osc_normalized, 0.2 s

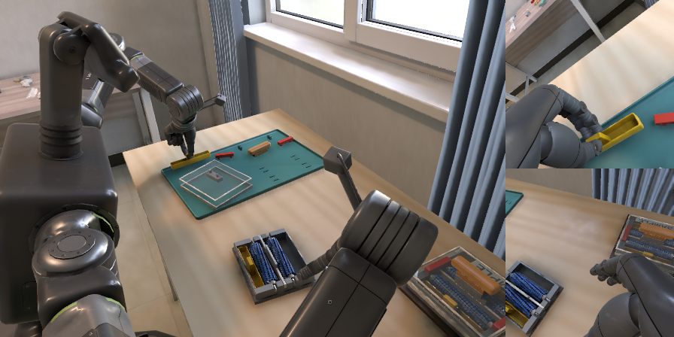R 445 -330 165, -32 54 -78, 95 15 -28, 96, tips 15 -12 123, 21 106 124, 4 106 125, -13 107 122, -28 104 102. L 391 333 53, 0 0 -100, 9 -100 0, 3, tips 15 -38 124, 24 -56 125, 7 -56 125, -10 -40 59, -21 -40 54. Base. Camera 199 -673 600, 30 79 -53, 91 -41 -9

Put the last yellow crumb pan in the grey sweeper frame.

[0.000, 0.000, 0.000, 0.000, 0.000, 0.000, -1.00, 0.000, 0.000, 0.000, 0.000, 0.000, 0.000, 0.000, 0.000, 0.000, 0.000, 0.000, 0.000, 0.000, 0.000, 0.000, 0.005, -0.057, 0.133, 0.000, 0.002, -0.084, 1.00, 0.000, 0.000, 0.000, 0.000, 0.000, 0.000, 0.000, 0.000, 0.000, 0.000, -0.006, -0.011, -0.001, -0.008, -0.013, 0.000, 0.000, 0.000]
